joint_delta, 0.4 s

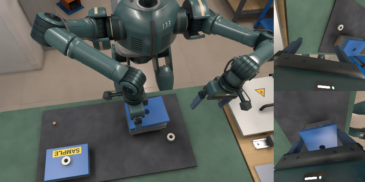R joints 135 26 -126 99 -51 75 -40, 444 -121 958, 1 1 -100, -100 -7 -1, 107. L joints 99 42 -75 95 -72 98 -119, 462 146 988, 0 -25 -97, 4 -97 25, 110. Torso joints 259. Base. Camera 798 -166 1669, -54 8 -84, 16 99 0

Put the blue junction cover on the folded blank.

R490508499508486494503485 L499500500501499499500500 T501 B500500500
